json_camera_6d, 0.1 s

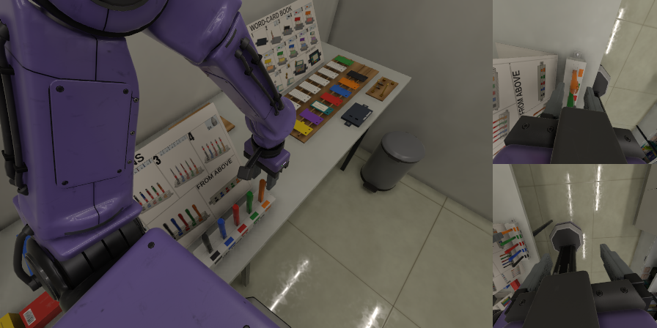R 346 83 255, 0 59 81, 81 48 -34, 94. L 44 37 607, 0 59 81, 73 55 -41, 40. Base. Head 36 54. Camera 672, 0 -59 -81
{"right": {"position": [0.346, 0.083, 0.255], "rotation": [0.587, -0.655, 0.475, 0.809, 0.476, -0.344], "gripper": 0.094}, "left": {"position": [0.044, 0.037, 0.607], "rotation": [0.683, -0.588, 0.433, 0.730, 0.550, -0.405], "gripper": 0.040}, "base": [0.000, 0.000, 0.000], "head": [0.629, 0.943]}

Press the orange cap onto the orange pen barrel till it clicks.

{"right": {"position": [0.346, 0.084, 0.255], "rotation": [0.587, -0.656, 0.474, 0.809, 0.476, -0.344], "gripper": 0.094}, "left": {"position": [0.069, 0.007, 0.571], "rotation": [0.684, -0.588, 0.433, 0.730, 0.550, -0.406], "gripper": 0.040}, "base": [0.000, 0.000, 0.000], "head": [0.626, 0.941]}
